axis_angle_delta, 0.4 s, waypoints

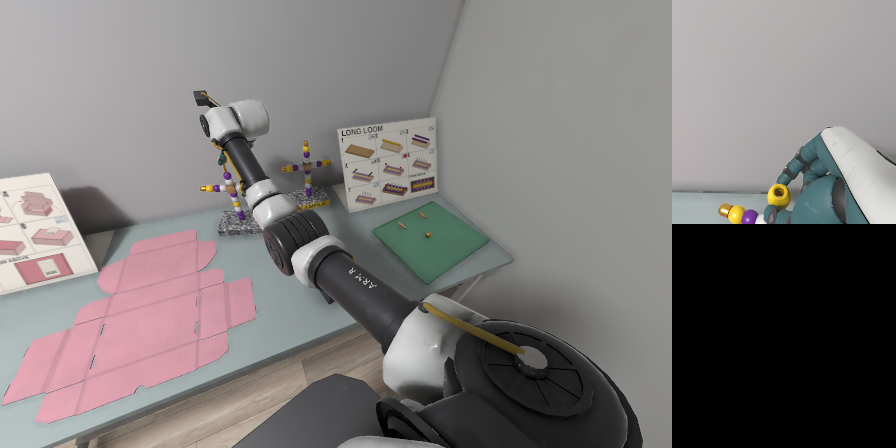R 787 -149 278, 29 51 -81, 87 -50 0, 10, tips 16 29 124, 15 63 125, 7 45 64, -10 43 57, -21 41 52. Base. Head -35 41. Camera 94 -51 628, 56 -43 -70, -58 -81 4

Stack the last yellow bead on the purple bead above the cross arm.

position: 0.2 0.3 -2.2; rotation: -0.11 -0.91 -0.39 0.1; gripper: 0.0; thumb: 0.0 0.9 -0.2; index: 0.1 -0.8 -0.2; middle: 0.0 -0.1 0.0; ring: 0.0 0.0 0.0; little: 0.0 0.0 -0.1
base: 0.0 0.0 0.0
head: -0.9 0.1
